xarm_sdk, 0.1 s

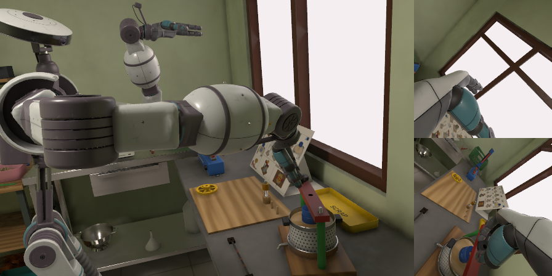R 642 -519 253, 31 -14 -94, 45 89 1, 24, tips 22 35 153, 34 76 155, 9 83 155. L 610 95 721, 71 -68 -17, -69 -72 3, 119, tips 21 14 152, 30 -130 154, 6 -130 154. Base. Camera 109 -1245 631, 35 90 -26, 92 -38 -11
right.set_servo_cartesian([641.6, -518.8, 253.5, 179.1, 19.7, 153.2])
right.set_gripper_position(173)
right.move_thumb(22.1, 34.9, 153.2)
right.move_index(33.7, 76.2, 154.7)
right.move_middle(9.2, 82.9, 154.6)
left.set_servo_cartesian([609.7, 94.7, 720.5, 171.2, -80.0, -35.0])
left.set_gripper_position(850)
left.move_thumb(21.4, 13.5, 151.9)
left.move_index(29.9, -129.6, 153.6)
left.move_middle(5.8, -130.1, 154.5)
base.move(0.0, 0.0, 0.0)

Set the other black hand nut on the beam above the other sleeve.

right.set_servo_cartesian([646.5, -551.0, 259.9, 181.2, 11.6, 158.3])
right.set_gripper_position(69)
right.move_thumb(23.2, 52.0, 148.8)
right.move_index(32.4, 68.4, 152.4)
right.move_middle(8.6, 74.4, 151.6)
left.set_servo_cartesian([610.2, 94.7, 720.5, 171.1, -80.0, -35.0])
left.move_thumb(21.3, 13.5, 151.9)
left.move_index(29.9, -129.5, 153.6)
left.move_middle(5.8, -130.0, 154.5)
base.move(-0.1, 0.1, 0.0)
